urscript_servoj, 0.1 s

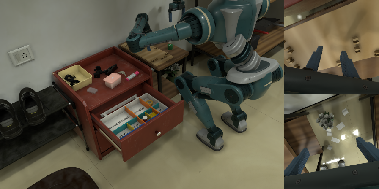R joints 91 15 -98 53 -84 85 -143, 604 -130 598, -1 0 -100, -1 -100 0, 110. L joints 65 52 -70 100 81 -88 107, 461 235 546, -3 -13 -99, 89 -46 4, 41. Torso joints 52. Base. Camera -805 1071 1386, 66 -40 -64, -56 -83 -7
servoj([1.5938, 0.2702, -1.7105, 0.9208, -1.4727, 1.4851, -2.4916]) # right
rq_move(0) # right
servoj([1.1339, 0.9023, -1.2272, 1.7396, 1.4180, -1.5327, 1.8752]) # left
rq_move(159) # left
set_torso([0.052])
set_base([0.000, 0.000, 0.0000])

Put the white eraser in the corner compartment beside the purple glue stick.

servoj([1.5943, 0.2705, -1.7099, 0.9205, -1.4718, 1.4859, -2.4922]) # right
servoj([1.1876, 0.7137, -1.2310, 1.5007, 1.3973, -1.5423, 1.9419]) # left
set_base([0.000, 0.000, -0.0005])
